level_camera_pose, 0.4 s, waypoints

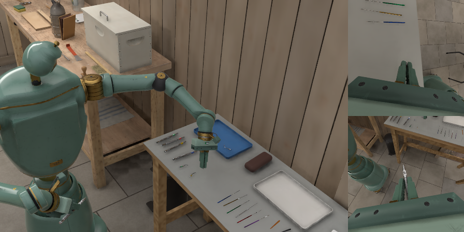R -323 1051 959, 40 74 55, 89 -18 -41, 9. L 158 1207 1357, -4 89 -46, -94 -18 -27, 4. Camera 1291, 1 57 82, 100 -2 0
R419763490540574555589482459009 L539802589496589454406482473004

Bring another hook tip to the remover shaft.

R419763490540574555589482459000 L508789567464583457411456489000
